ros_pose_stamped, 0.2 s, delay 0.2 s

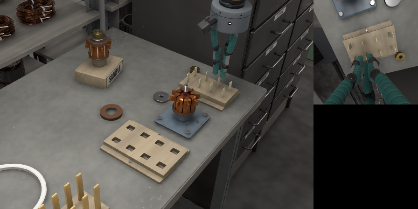R 536 -57 77, 0 0 -100, 94 35 0, 13. Camera 247 849 689, 37 -69 -62, -86 -50 4
pose: {position: {x: 0.5356, y: -0.0570, z: 0.0769}, orientation: {x: -0.572, y: -0.820, z: 0.000, w: 0.002}}
gripper: {position: 0.0126}

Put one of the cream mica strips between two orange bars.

pose: {position: {x: 0.5379, y: -0.0642, z: 0.0727}, orientation: {x: -0.543, y: -0.840, z: 0.000, w: -0.003}}
